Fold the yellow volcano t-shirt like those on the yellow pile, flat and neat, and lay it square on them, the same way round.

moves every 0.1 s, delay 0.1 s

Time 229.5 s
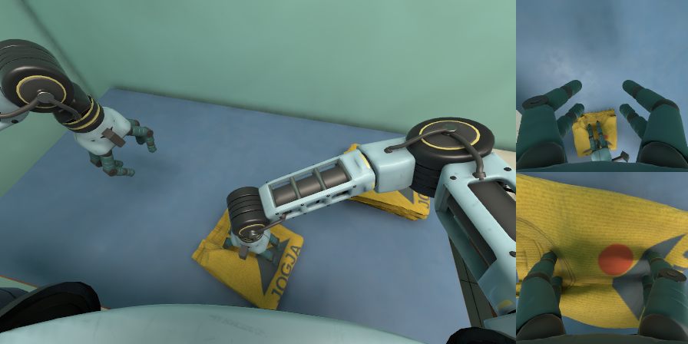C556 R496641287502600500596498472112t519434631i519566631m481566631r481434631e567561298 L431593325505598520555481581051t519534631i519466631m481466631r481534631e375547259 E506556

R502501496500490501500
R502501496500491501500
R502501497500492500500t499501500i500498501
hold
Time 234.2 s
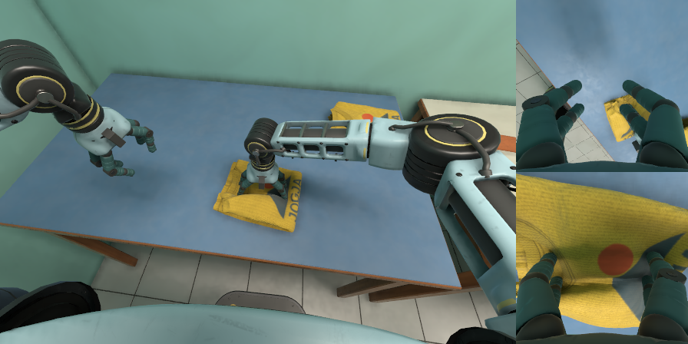C556 R503641331502600500600498493112t518434631i519566631m481566631r481434631e567560298 L431593325505598520555481581051t519534631i519466631m481466631r481534631e375547259 E506556

R503501518i500498501 B485504495
R503501517500499500500 B486503496
R503501516 B486503496
R503501516 B487503496
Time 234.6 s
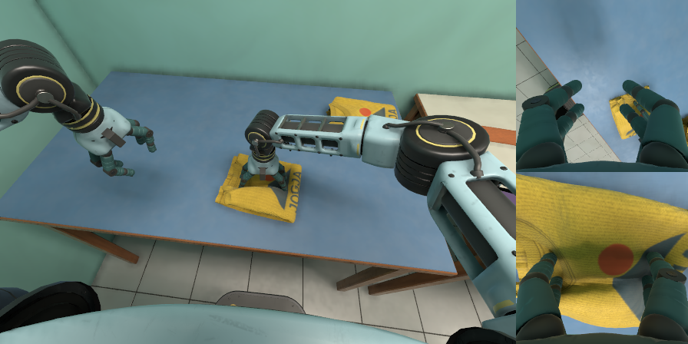C556 R504641338502600500600498495112t518434631i519566631m481566631r481434631e563561298 L431593325505598520555480581051t519534631i519466631m481466631r481534631e375547259 E506556

R503501515500499501500 B487503496
R503501514 B488503497
R503501514i500499500 B489503497
R502501512t500502501 B490502497
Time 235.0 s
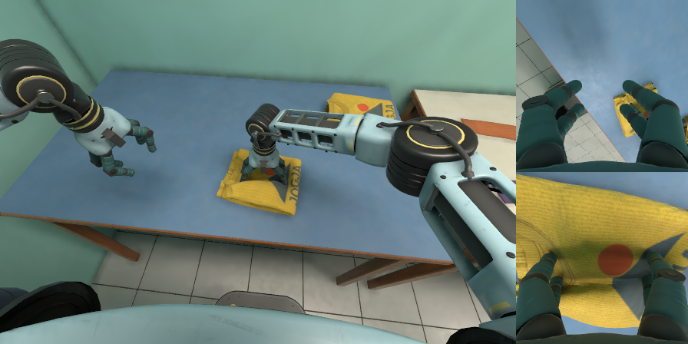C556 R505641343502600500600498496112t518434631i519565631m481566631r481434631e560562298 L431593325505598520555481581051t519534631i519466631m481466631r481534631e375547259 E506556

R502501512500499500500 B491502497
R502501511 B491502497
R502501509 B492502497
R502501508501499501500t501501500 B493501498
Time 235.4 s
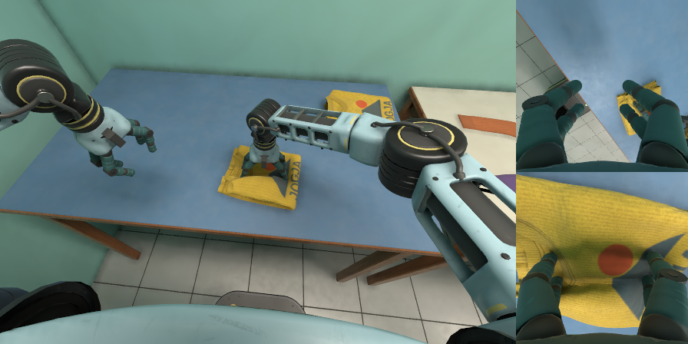C556 R505641347502600499600498497112t518434631i519566631m481566631r481434631e557562298 L431593325505598520555481581051t519534631i519466631m481466631r481534631e375547259 E506556

R502501506 B495501499
R502501506i500499501 B495501499
R502501505 B496501499
R501501503i500499501 B497501499
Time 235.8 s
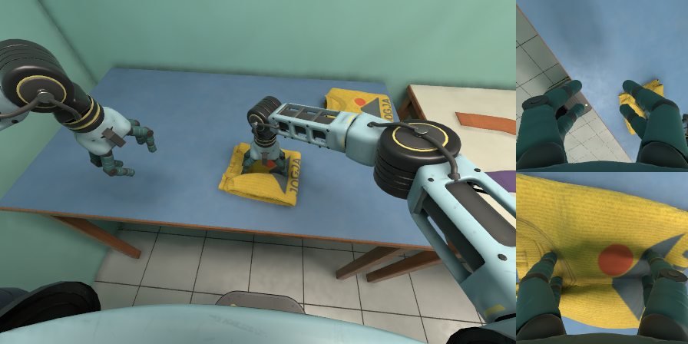C556 R505641350501600500600499497112t519434631i519566631m481566631r481434631e556563298 L431593325505598520555481581051t519534631i519466631m481466631r481534631e375547259 E506556

R501501502
hold
hold
R502501500t500500501
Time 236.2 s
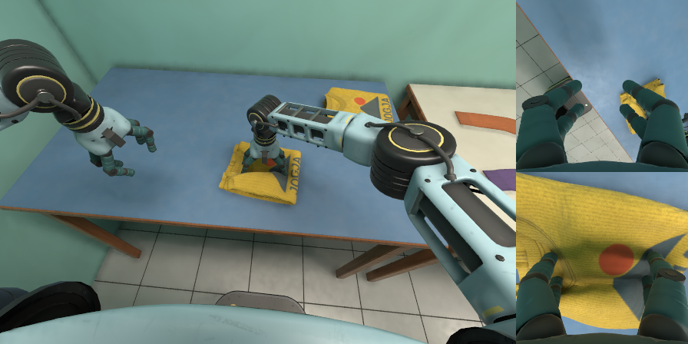C556 R505641351502600500600499497112t519435631i519567631m481566631r481434631e555563298 L431593325505598520555481581051t519534631i519466631m481466631r481534631e375547259 E506556

hold
Rt499500501
Rt499500500
hold
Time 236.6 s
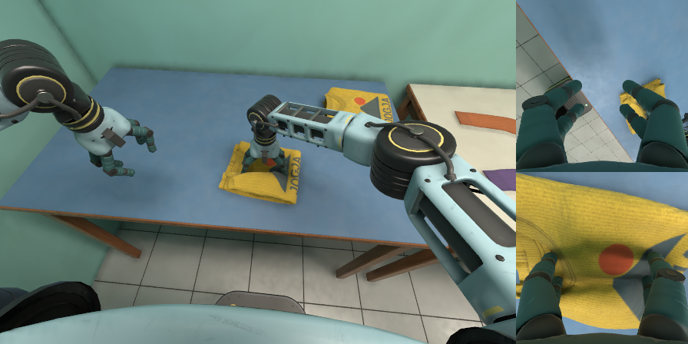C556 R505641351501600501600499497112t518434632i519567631m481566631r481434631e555563298 L431593325505598520555481581051t519534631i519466631m481466631r481534631e375547259 E506556

hold
R501499499500500500500
L505502500500502499500
R501500499t500500499i500498500 L513507501500505496500
L525513502501510492500
Ri500498500 L539520502502516488500
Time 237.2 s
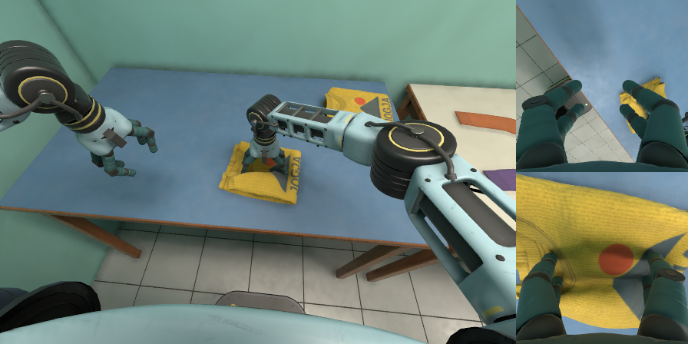C556 R505641351502600501600498497112t518434631i519566631m481566631r481434631e555563298 L433594325508598520557479580051t519534631i519466631m481466631r481534631e375547260 E506556

R501500499t501500500 L552525500503520483500
L564530497504524478500
Ri500498501 L574531493506526473500
L582531488508526469500
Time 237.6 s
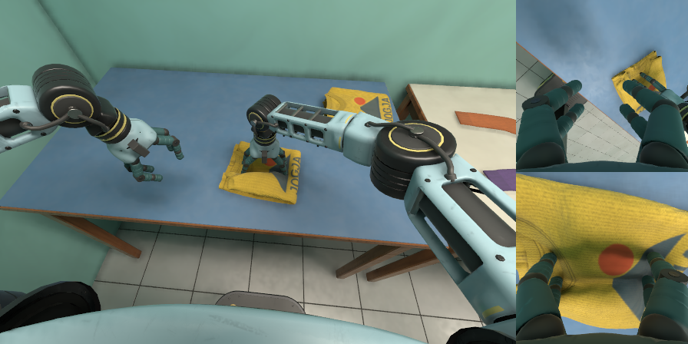C556 R505641351502600501600498497112t519434631i519566631m481566631r481434631e555563298 L450603325530594518568466565052t519534631i519466631m481466631r481534631e377549265 E506556

L587527483511524464500
L589522478513520460500
L586515475515515457500
L579508474517508457500
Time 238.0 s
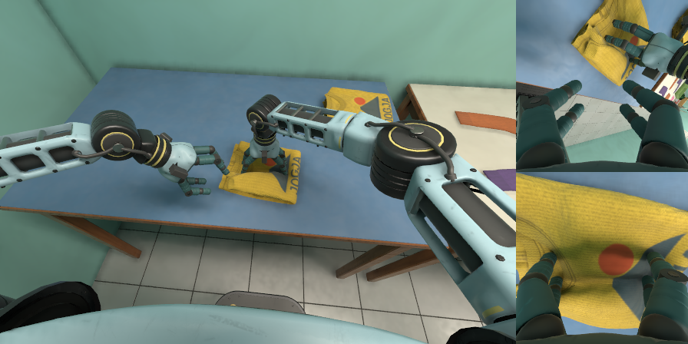C556 R505641351502600501600498497112t519434631i519566631m481566631r481434631e555562298 L479611320568572514563434541052t519534631i519466631m481466631r481534631e380555272 E506556

Ri500498501 L568502476519499458500
Rt500501501 L554498479519489460500e514543506
L539498482518481465500e516546501
L523500486516473471500
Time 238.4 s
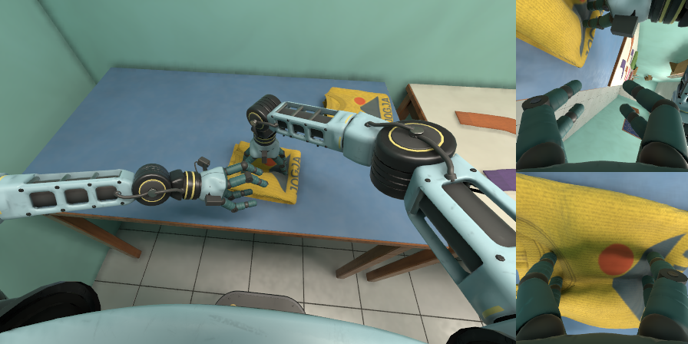C556 R505641351502600501600498497112t519434631i519566631m481566631r481434631e555562298 L501611313592531525525406524052t519534631i519466631m481466631r481534631e385568275 E506556

Rt499501500 L507505489514467479500
Ri500498502 L493512489511463486500
L481518487508461493500
L473522484504461500500e516539482
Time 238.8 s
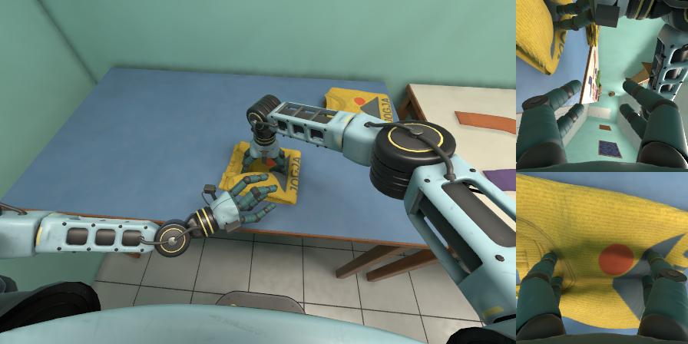C556 R505641351502600501600498497112t518434631i519566631m481566631r481434631e555563298 L504612311584505554497401513052t519534631i519466631m481466631r481534631e389579273 E506556

Ri500497501 L468524481501462505500e515534482
L467524478498466509500e514529482
Ri500497500 L469523477496470510500e513525481
Rt501500500 L472520477496475511500e511520483
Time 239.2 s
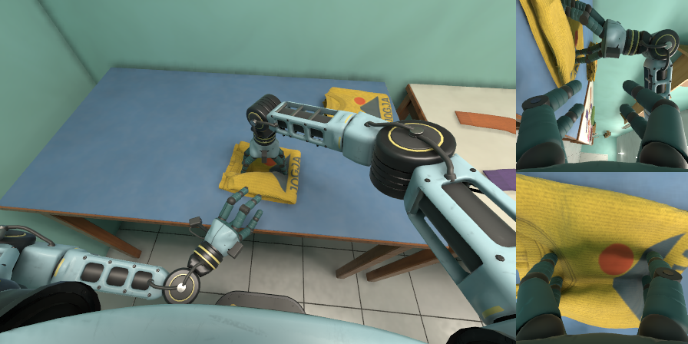C556 R505640351502600501600498497112t518434631i519566632m481566631r481434631e555562298 L493620305551505586496400509052t519534631i519466631m481466631r481534631e394592266 E506556

Ri500498500 L477516480496481510500
L483511485497487507500
L491506491498492504500
L496502495499496502500
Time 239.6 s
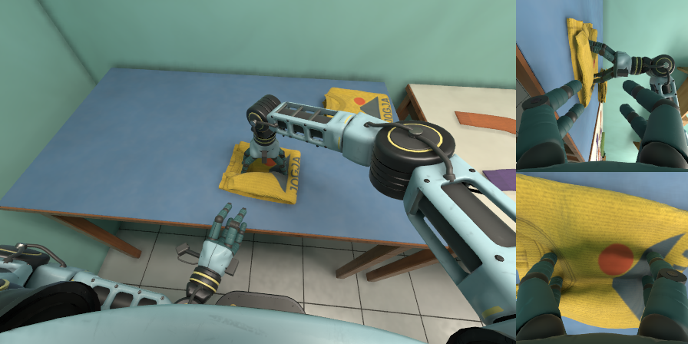C556 R505641351502600501600498497112t519434631i519566631m481566631r481434631e555563298 L485625300532513594503401513052t519534631i519466631m481466631r481534631e396596262 E506556

hold
Rt500500501
hold
hold
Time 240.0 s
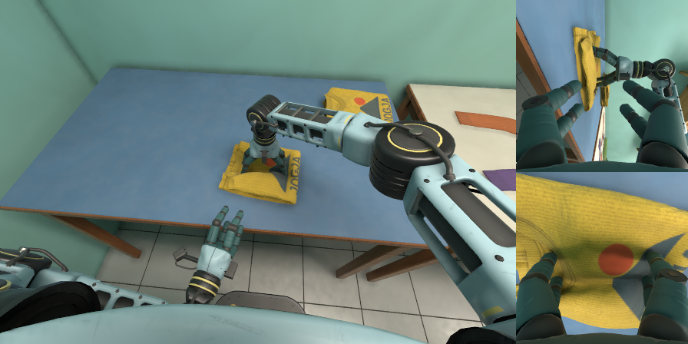C556 R505641351502600500600498497112t519434631i519566631m481566631r481434631e555563298 L484626299530514594504401513052t519534631i519466631m481466631r481534631e396596262 E506556

R501500497 L502501498t500506500i500494500m500494500r500506500
R502500495 L502502497t500518500i500482500m500482500r500518500
R503500493500499500500 L503504496t500520500i500479500m500479500r500521500
R504500491500498500500t499500499 L503505495
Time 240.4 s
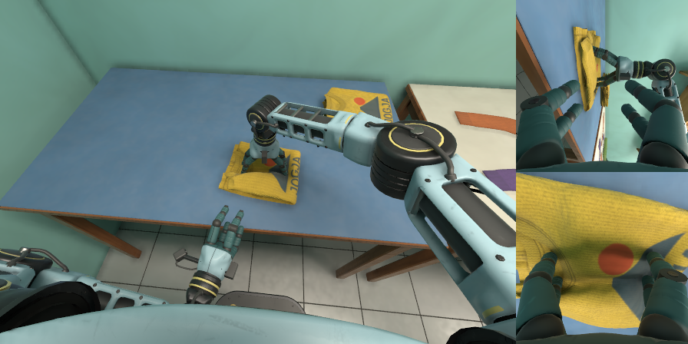C556 R505641350502600501600498497112t519434632i519566631m481566631r481434631e556562298 L485626299530514594504401513071t519545632i519457631m481457632r481543631e397597261 E506556

R505500490i500499501 L504506493
R505501488500498501500 L504507493
R505500487500498501500 L505508493
R505500486t500501500 L505509493
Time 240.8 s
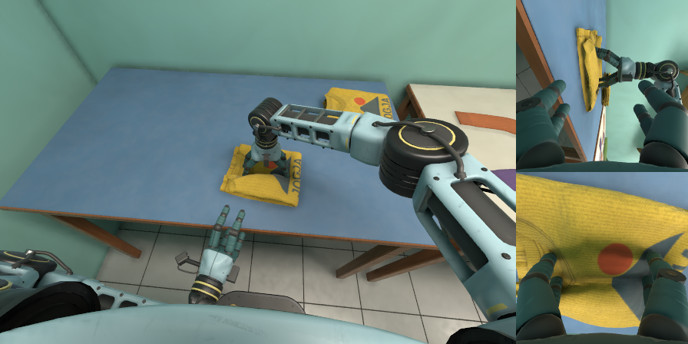C556 R506641347502600501600498499112t518433631i519566631m481566631r481434631e561562298 L485628297529514595504401513094t519555631i519445631m481445631r481555631e398598260 E506556

R506500485499498500500 L505509494
R507500484499497500500 L505510494
R507500483i500499500 L506510495
R507500483500497500500 L507511496
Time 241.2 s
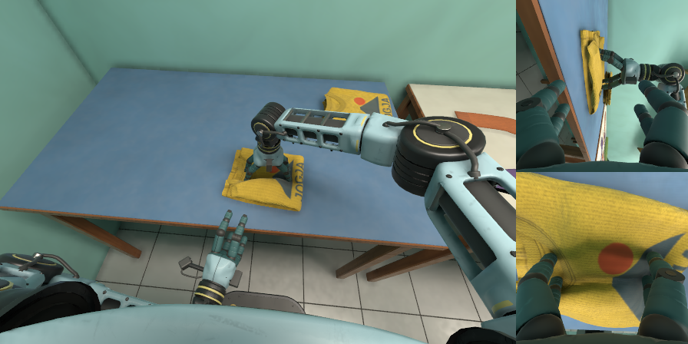C556 R508641343502600501600498502112t518434631i519566631m481566631r481434631e565561298 L487631295530514595504401513094t519555631i519445631m481445631r481555631e400600260 E506556

R507501483t501500501 L506511498
R507501483499497500500 L506512499
R507500484 L506512499
R506500484499497501500 L506512499
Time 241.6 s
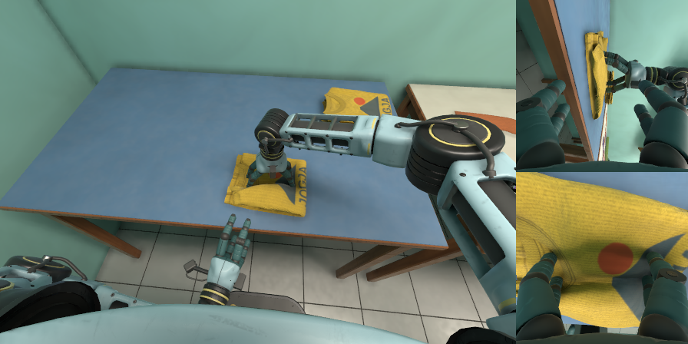C556 R510641338502600501600498505112t519433631i519566631m481566631r481434631e570560298 L489635295529514595504401513094t519555631i519445631m481445631r481555631e403602259 E506556

R506500485t500501500 L506511499
R506500485500498501500 L505511500
R505500486500498500500 L505510501
R505500487500498500500 L505509501
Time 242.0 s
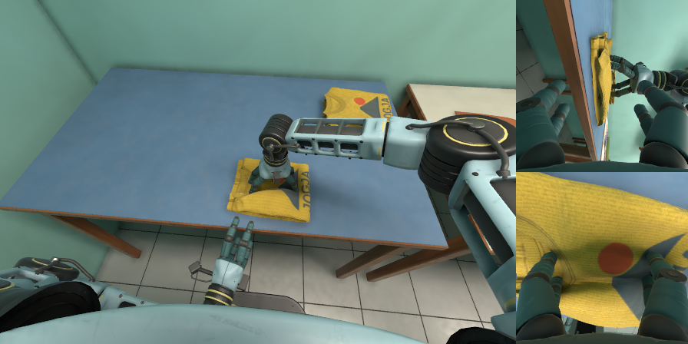C556 R511641333501600501600499508112t519434631i519566631m481566631r481434631e574559297 L490639295529514595504401513094t519555631i519445631m481445631r481555631e405604259 E506556

R504501488499498500500t499501500i500500501 L504509501
R504501489499498500500 L504508501
R504501491t499500500 L503507501
R503500492i500499500 L503505501
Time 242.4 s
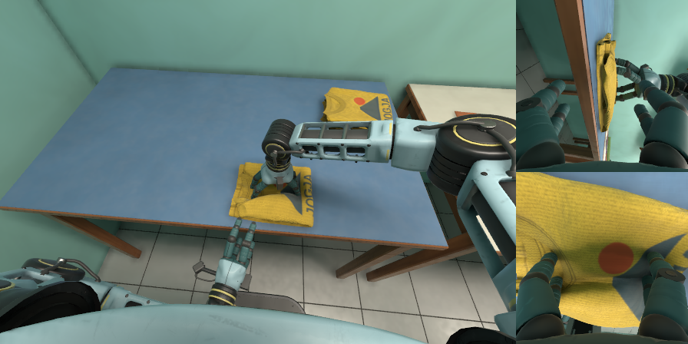C556 R513641330502600501599498510112t518435631i519567631m481566631r481434631e576559297 L492642296529514595504401513094t519555631i519445631m481445631r481555631e407605259 E506556

Ri500498500
hold
hold
hold
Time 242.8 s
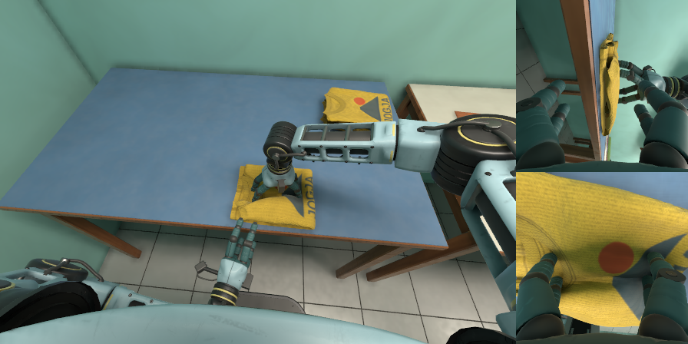C556 R513641328502600501599498510112t519434631i519567631m481566631r481434631e577558297 L492643296530514594504401514094t519555631i519445631m481445631r481555631e407605259 E506556

hold
Rt501500500i500498501
hold
R500501497
R500501494
R500501492
R500500490i500497501
R499500488500499500500 L501500500
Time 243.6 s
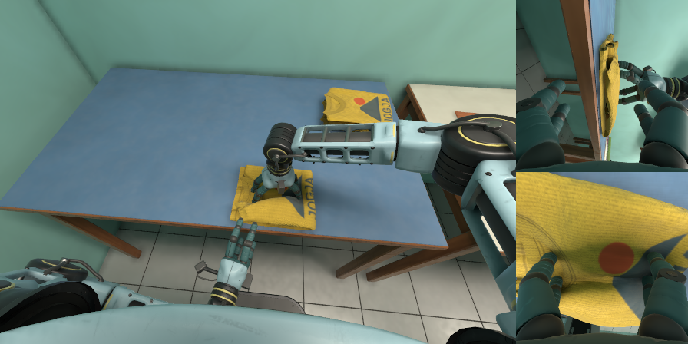C556 R513641327502600501599498510112t519434631i519567631m481566631r481434631e577558297 L492643296530514594504401514094t519555631i519445631m481445631r481555631e407605259 E506556

R499500487
R498500486t499501500
R498500485
R498500484
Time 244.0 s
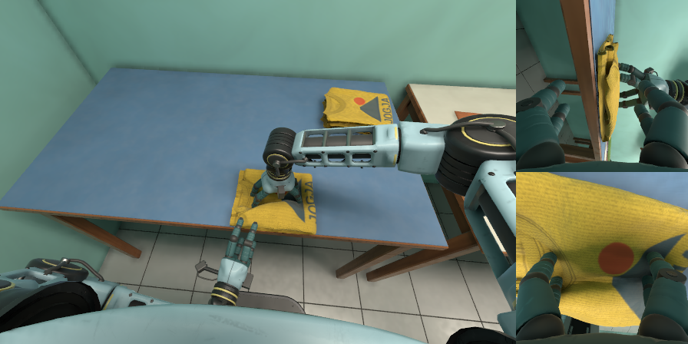C556 R513641323502600501599498511112t519434631i519566631m481566631r481434631e578558296 L492643296530514594504401514094t519555631i519445631m481445631r481555631e407606259 E506556

R498500484 L500500500
R498500484500499501500
R498501484t500499501 L501500500
R498501485 L501500500
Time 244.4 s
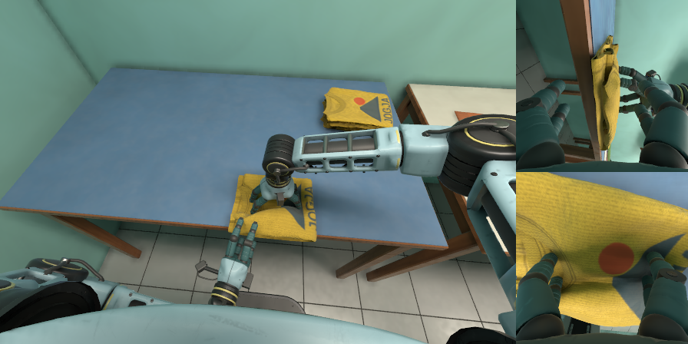C556 R512641318502600501599498512112t518435631i519566631m481566631r481434631e579558296 L492643296530514594504401514094t519555631i519445631m481445631r481555631e408606259 E506556

R498500485
R499500487
R499500488t500501500
R499501491t500501499
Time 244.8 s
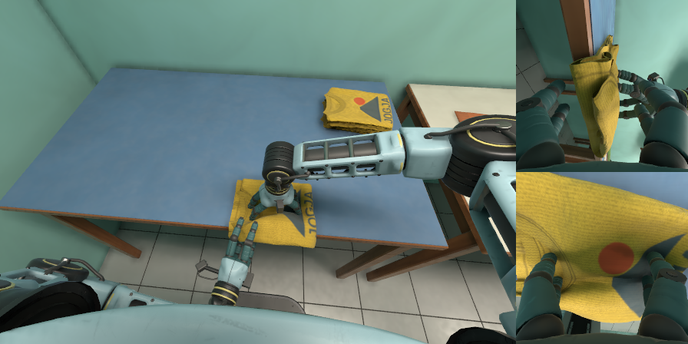C556 R511641314501600501599498512112t518433632i519566631m481566631r481434631e580558296 L492643297530514594504401514094t519555631i519445631m481445631r481555631e408606259 E506556

R499501492
hold
hold
hold
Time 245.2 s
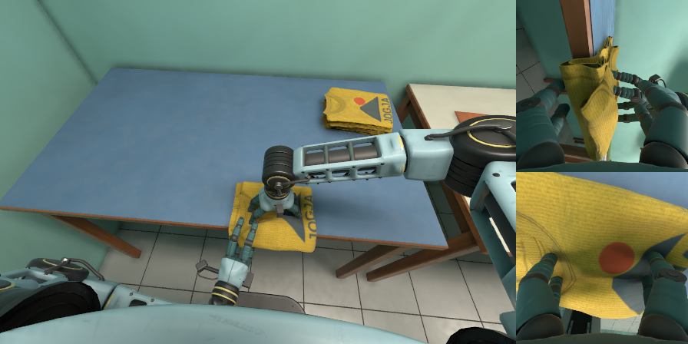C556 R511641312502600501599498512112t518434631i519566631m481566631r481434631e580558296 L492643297530514594504401514094t519555631i519445631m481445631r481555631e408606259 E506556

R500500499
Rt501500500
hold
hold
hold
hold
Rt499500500
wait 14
Ri500497502
hold
hold
hold
Ri500497501
hold
hold
hold
Ri500497500
hold
hold
hold
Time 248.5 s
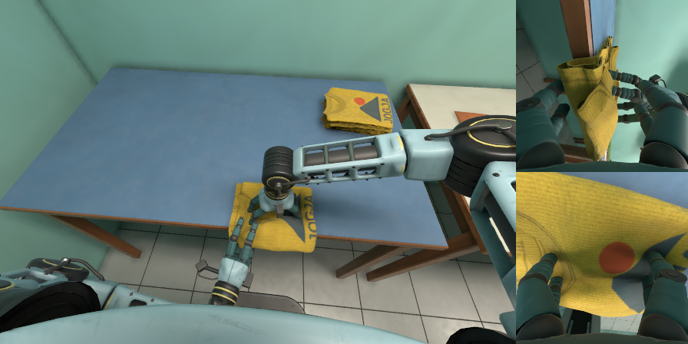C556 R511641312502600501599498512112t518434631i519566631m481566631r481434631e580558296 L492643297530514594504401514094t519555631i519445631m481445631r481555631e408606259 E506556

hold
hold
hold
Rt501500501
Ri500497502
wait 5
Rt499500499
hold
hold
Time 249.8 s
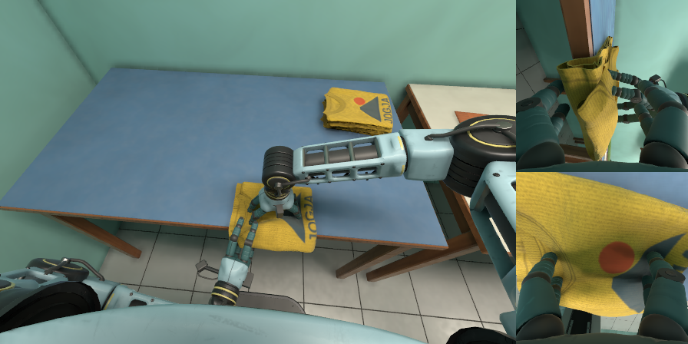C556 R511641312502600501599498512112t519434631i519566631m481566631r481434631e580558296 L492643297530514594504401514094t519555631i519445631m481445631r481555631e408606259 E506556

hold
hold
hold
hold
Ri500498501
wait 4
Ri500497500
hold
hold
R500500501 Lt500488500i500513500m500512500r500488500
R500500503
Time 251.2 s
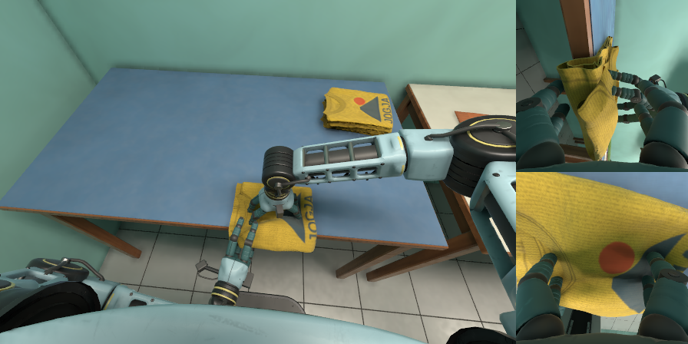C556 R511641312502600501599498512112t518434631i519566630m481566631r481434631e580558296 L492643297530514594504401514093t519555631i519445631m481445631r481555631e408606259 E506556

R501500506 Lt500489500i500512500m500511500r500488500
R501500508 Lt500489500i500512500m500511500r500488500
R501500511i500498502 Lt500496500i500506500m500505500r500494500
R501501512t501500501 Lt500485498i500523497m500523497r500477497
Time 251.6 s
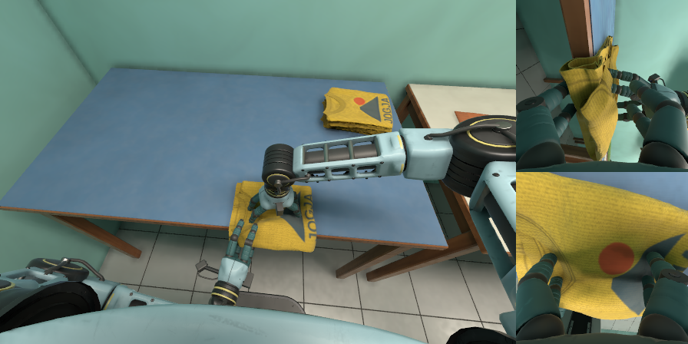C556 R511641313502600501599498512112t518434631i519565631m481566631r481434631e580558296 L492643297530514594504401514067t519541631i519458631m481457631r481542631e408606259 E506556

R502501512 Lt500497500i500503500m500505500r500496500
R502501511 Lt500487498i500518497m500518497r500482497
R502500509 Lt500504501i500493501m500494501r500506501
R501500507t500501500i500499500 L500499499501501500500
